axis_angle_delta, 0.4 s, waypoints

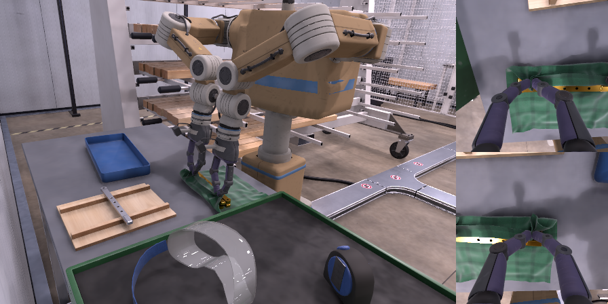R 360 -37 44, 14 -3 -99, -20 -98 0, 0, tips 0 -8 147, 0 7 148. L 389 108 45, 14 -3 -99, -19 -98 0, 0, tips 0 6 147, 0 -8 148. Base. Camera 904 653 459, -66 -66 -37, -72 69 5

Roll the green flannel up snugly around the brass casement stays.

right position: -1.6 0.4 0.1; rotation: -0.24 -0.97 0.00 8.3; thumb: 0.0 2.8 -1.7; index: 0.0 -3.8 -2.6
left position: -1.5 0.3 0.1; rotation: -0.20 -0.98 0.00 8.4; thumb: 0.0 -2.9 -1.8; index: 0.0 3.8 -2.6
base: 0.0 0.0 0.0
